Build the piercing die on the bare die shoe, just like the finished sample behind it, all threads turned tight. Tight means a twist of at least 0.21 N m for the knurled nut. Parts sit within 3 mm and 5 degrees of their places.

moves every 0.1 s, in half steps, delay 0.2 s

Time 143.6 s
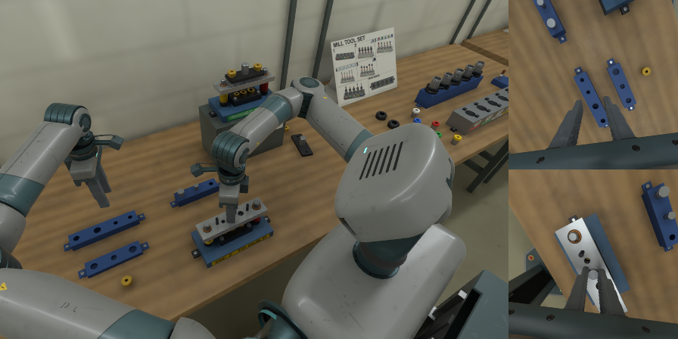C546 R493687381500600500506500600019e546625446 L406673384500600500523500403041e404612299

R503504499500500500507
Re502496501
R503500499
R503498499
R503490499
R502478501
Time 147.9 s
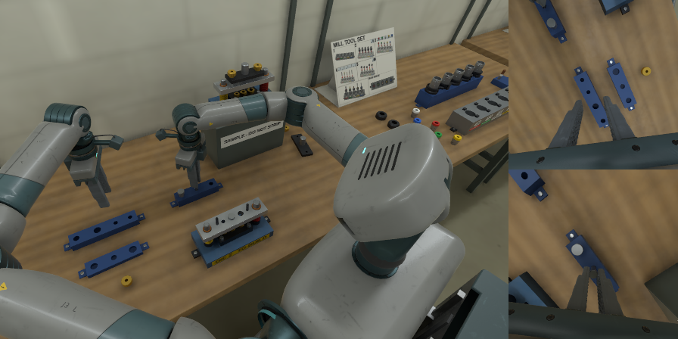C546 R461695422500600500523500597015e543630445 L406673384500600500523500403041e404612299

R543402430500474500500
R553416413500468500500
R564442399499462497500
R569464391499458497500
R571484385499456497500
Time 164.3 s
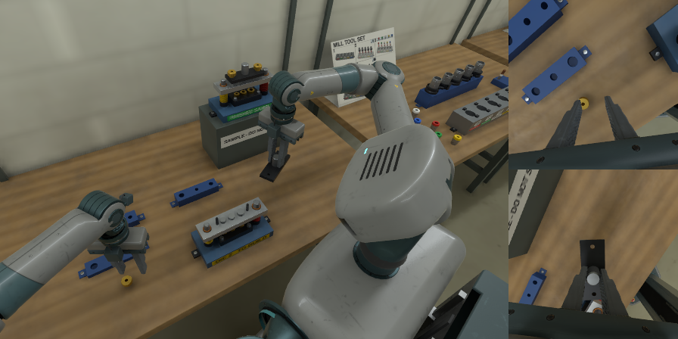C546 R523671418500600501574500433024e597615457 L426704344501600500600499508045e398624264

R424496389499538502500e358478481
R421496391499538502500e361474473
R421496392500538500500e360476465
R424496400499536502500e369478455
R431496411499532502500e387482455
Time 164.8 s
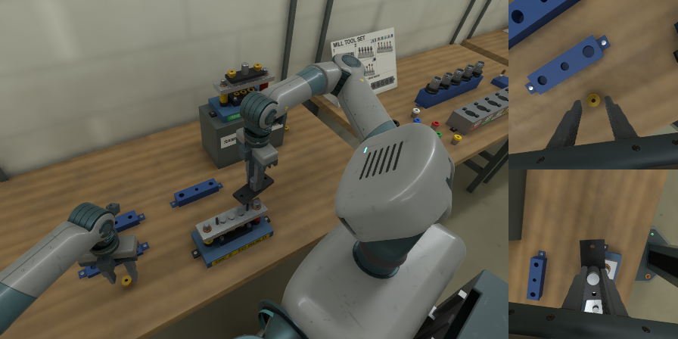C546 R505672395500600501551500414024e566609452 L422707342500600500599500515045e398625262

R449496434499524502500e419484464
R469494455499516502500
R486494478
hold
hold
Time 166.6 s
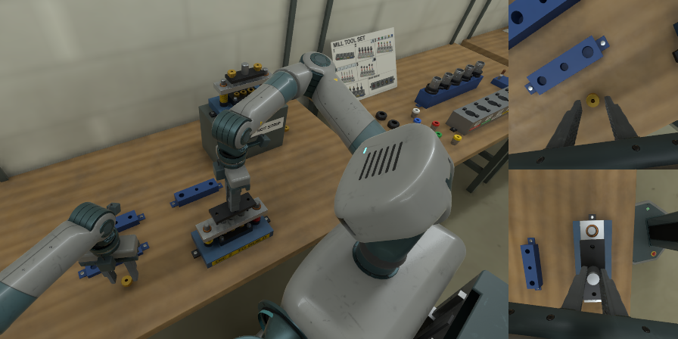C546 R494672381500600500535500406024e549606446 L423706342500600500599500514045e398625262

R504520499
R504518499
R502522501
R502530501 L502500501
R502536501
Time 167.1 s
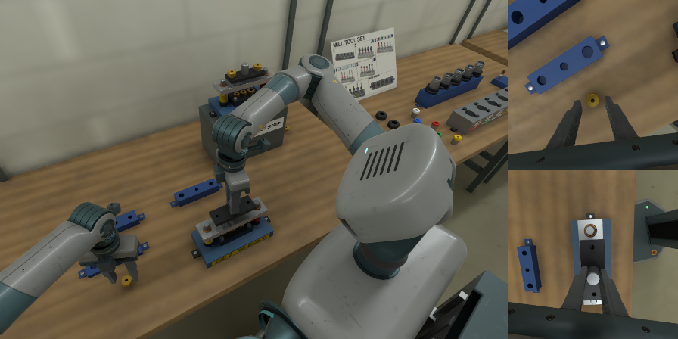C546 R494675381500600500534501406024e548608446 L423706342500600500599500514045e398625262

hold
hold
R504528501
hold
hold
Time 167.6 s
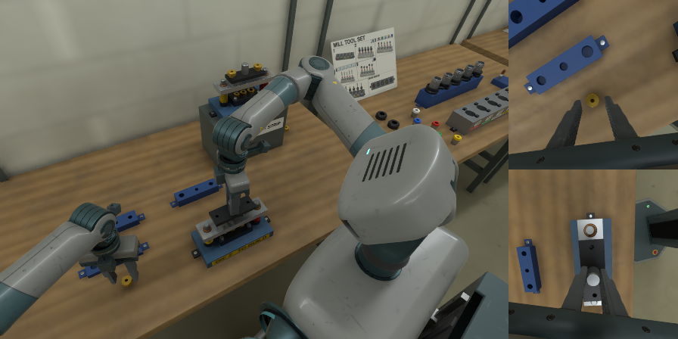C546 R494676381500600500533501406024e548609446 L423707342500600500599500514045e398625262

R504512499
R504496499
R504480499
R504466499
R504464499
hold
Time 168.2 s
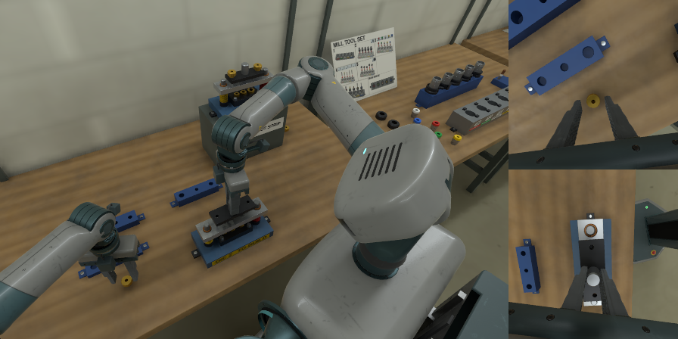C546 R494675381501600499534499406024e549608446 L422707342500600500599500514045e398626262

hold
hold
hold
hold
R501508498500502500500
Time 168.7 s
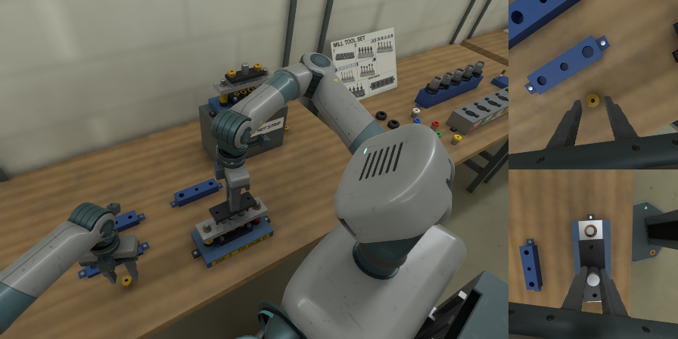C546 R494672381500600500534500406024e549607446 L423707342500600500599500514045e398625262

R499518497502504501500
R500526500
R502524501
R502520501
R503518499
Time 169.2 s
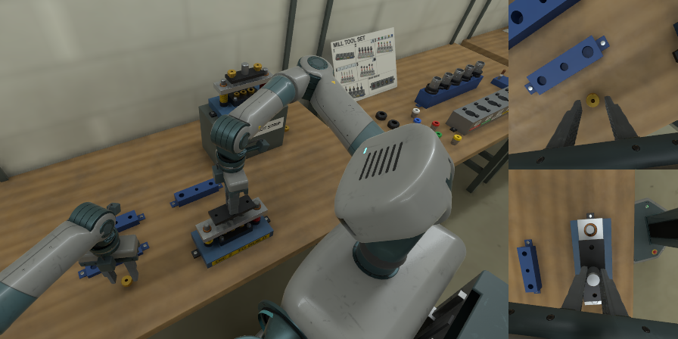C546 R494677381500600500532500405024e548610446 L423707342500600500599500514045e398625262

R503516499
R504514499
R503508499
hold
hold
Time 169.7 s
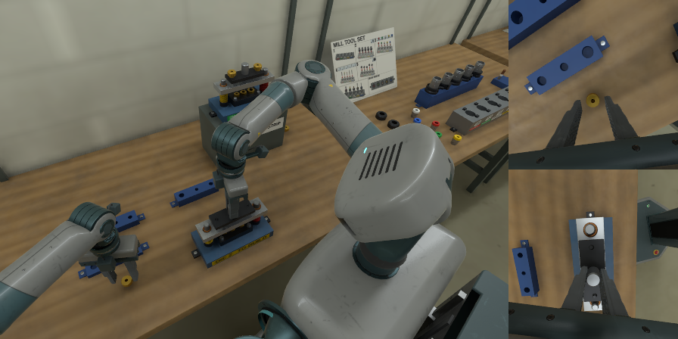C546 R494681381500600500532500405024e547613446 L423707342500600500599500514045e398625262

R503500499500500500510 L503516499
L502532501
L502536501
R504500501 L502526501502502501500
L502512501
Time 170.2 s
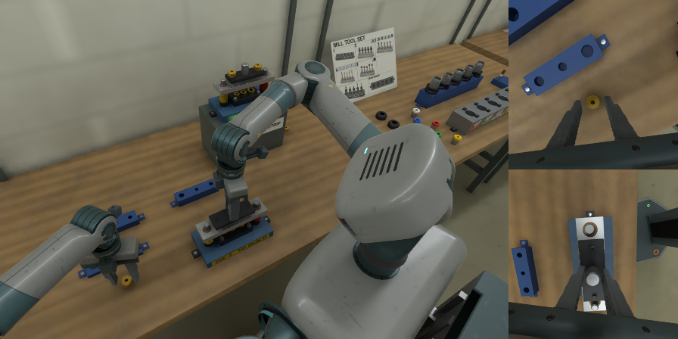C546 R494681381500600500532500405034e547613446 L423711342500600500599500514045e398628263

L503504499
hold
L503498499500500500460
L502498501500500500460
L502498501500500500469
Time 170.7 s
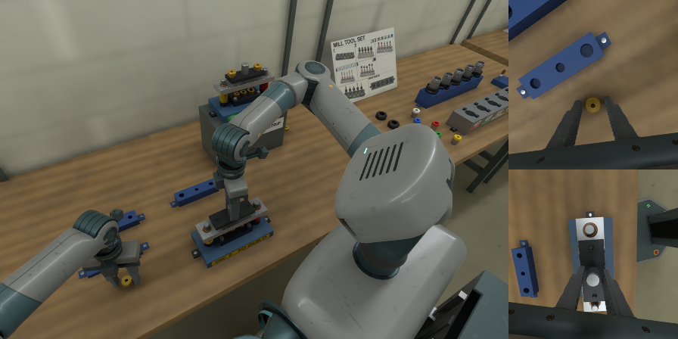C546 R494681381500600500532500405034e547613446 L423713342500600500599500514031e398629262

hold
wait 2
R503486499 L508486503500498500500
R503470499e504476499 L513472505500494500500
R506440502 L529446514500486500500
R511418506500504500500 L547424524500478500500
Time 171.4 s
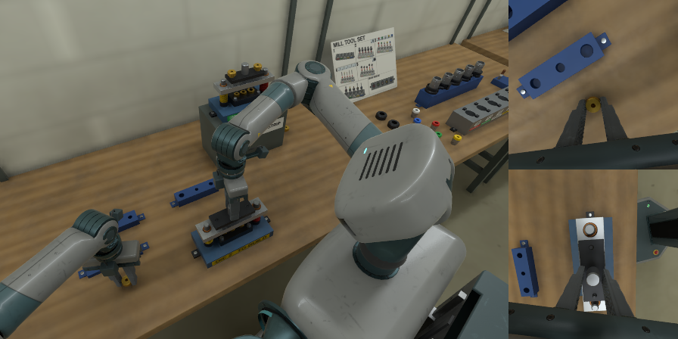C546 R494679381500600500532500405034e548611446 L423711343500600500599500515028e398628263

R526406522500514500500 L566410535500470500500e500456557
R546408539500526500500 L577406541498464499500e501448570
R570430562500540500500 L584406544498460499500e505442578
R587456580500550500500 L586406544498460499500
R593478593500558500500 L588408547500458500500
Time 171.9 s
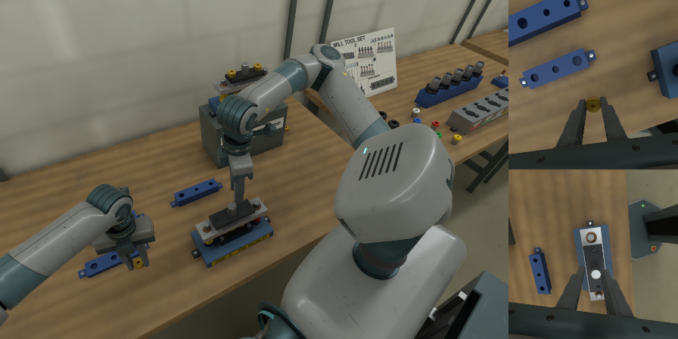C546 R500662387500600501519501402034e559599448 L436693350500600500593500537028e399618274

R593490599500560500500 L588412547500458500500
R590496603501560498500e647514527 L589430548500456500500
R586498606501560498512e644518518 L589450548500456500500
R581498610501560498500e637522509 L591474548501456498500
R577500613501560498500e628526502 L591488548501456498500
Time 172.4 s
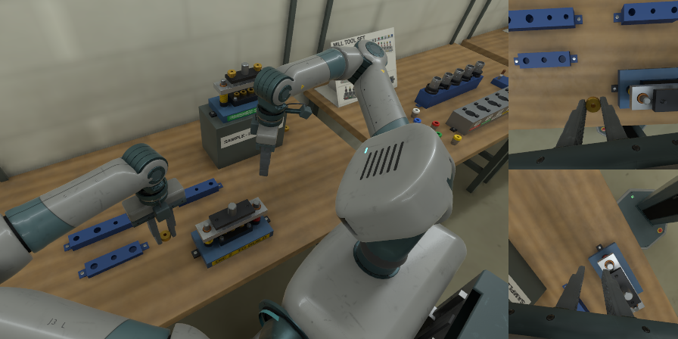C546 R520659409500600500475500403036e591601454 L455676360499600500576501565028e403606294

R572500618501560498500e618528496 L591498548501454498500
R565500618503560499500e604524491 L591500548500454500500
R560498620503562499500 L586500544500458500500
R553498622503562499500 L576498539501464498500
R548496626503560499500 L556498528503472499500
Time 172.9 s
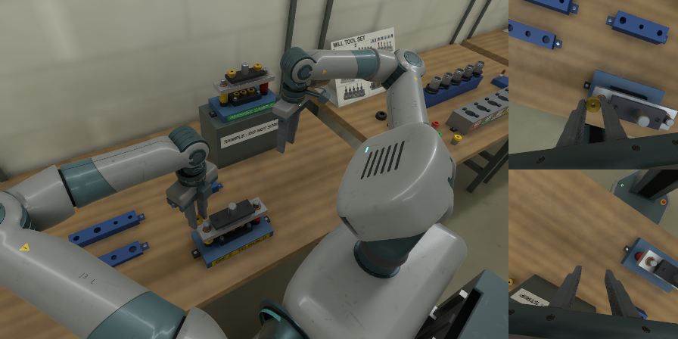C546 R536659435500600499434499425046e617606453 L475675371499600499550501587028e413600315

R541498628503560499500 L537500517503482499500
R534496628503560499500
R527498630503560499500e511504498 L506500500501496498500
R522498632503560499500
R517498635504560499500
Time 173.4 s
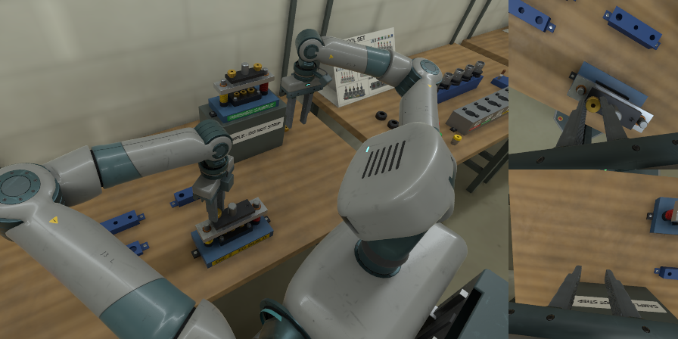C546 R545659463500600498407500463046e627610451 L484676375500600500538500593028e417599323

R511498635504560499500
R505498633504560499500
R498500635504560499500
R493504633504560499500
R489524625504556499500
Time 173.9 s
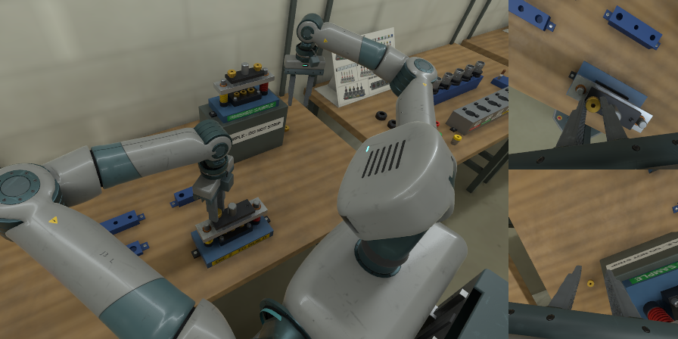C546 R549659493500600498400500508046e621610453 L484676375500600500537500593028e417599323

R488548610504550499500
R489576583504538499500
R490594554504526499500
R493606527e477540507
R493610508
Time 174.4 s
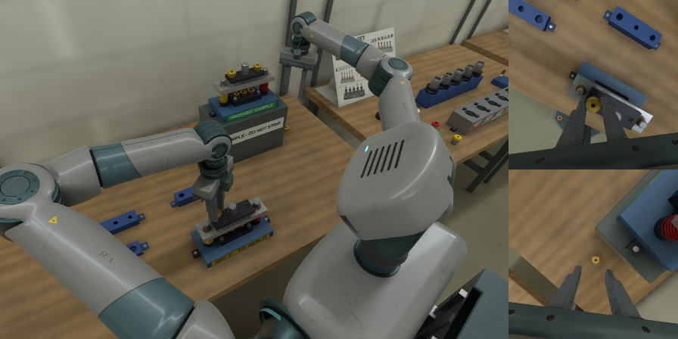C546 R547671516500600498409501542046e607614456 L483676375500600500537500593028e417599323

R496608501
R497608497
R499604497
R499596496 L501498498
R499570496
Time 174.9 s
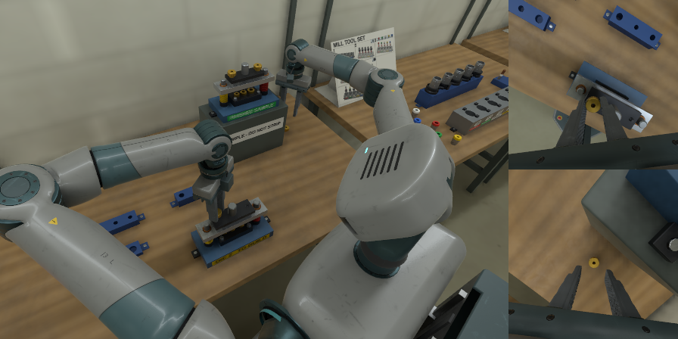C546 R547696517501600500410501544046e606624457 L484676375500600500537500593028e417599323

R499544496
R499520496
hold
hold
hold
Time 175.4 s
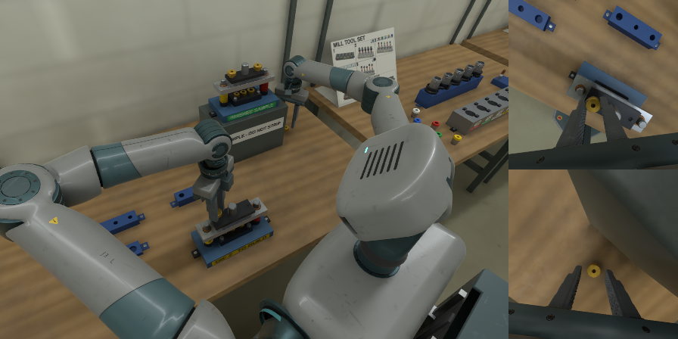C546 R547706517500600500410500544046e606628457 L484676375500600500537500593028e417599323

hold
hold
R498496495 L499498496
L498498495
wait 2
R499496496
hold
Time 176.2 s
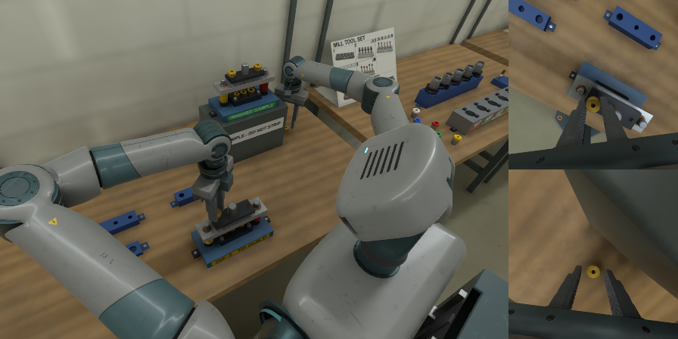C546 R546706517500600500410500544046e606628457 L483676375500600500537500593028e417599322

hold
L501506496
L501514496
L501520496
L501518496
hold
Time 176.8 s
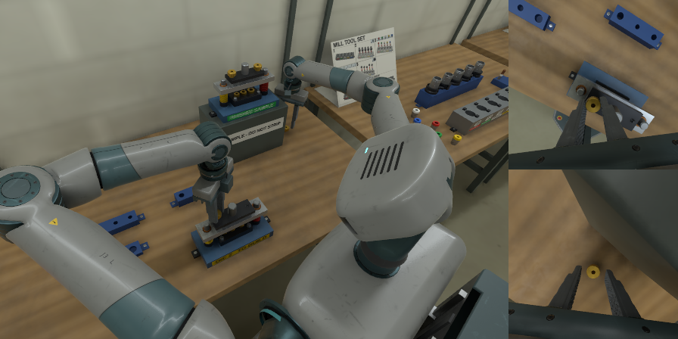C546 R546706517500600500410500544046e606628457 L483678375500600500537500593028e417600323

L501504496
hold
hold
L501502496500548500500e499508504
L501502496500594500500
L499502496502628501500
